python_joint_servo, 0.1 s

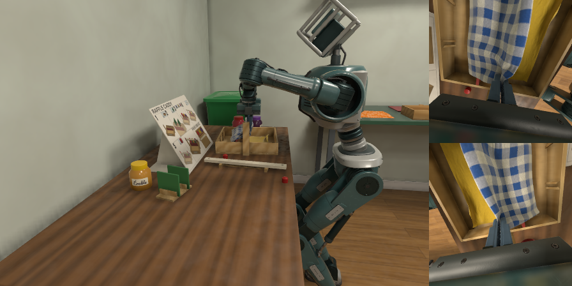R joints 95 51 -92 116 94 -89 -29, 405 -193 912, 1 1 -100, 100 7 1, 3. L joints 108 11 -106 100 105 -75 -2, 394 -20 911, 1 -1 -100, -100 -7 -1, 4. Torso joints 326. Base. Camera 245 1287 1248, 23 -93 -30, -97 -23 -3
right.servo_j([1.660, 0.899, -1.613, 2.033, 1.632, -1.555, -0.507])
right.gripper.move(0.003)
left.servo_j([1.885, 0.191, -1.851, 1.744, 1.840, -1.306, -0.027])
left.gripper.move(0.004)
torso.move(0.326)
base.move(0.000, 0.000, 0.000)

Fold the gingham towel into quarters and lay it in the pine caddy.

right.servo_j([1.603, 0.955, -1.650, 2.156, 1.559, -1.502, -0.441])
right.gripper.move(0.000)
left.servo_j([1.869, 0.170, -1.901, 1.848, 1.786, -1.227, 0.092])
left.gripper.move(0.000)
torso.move(0.325)
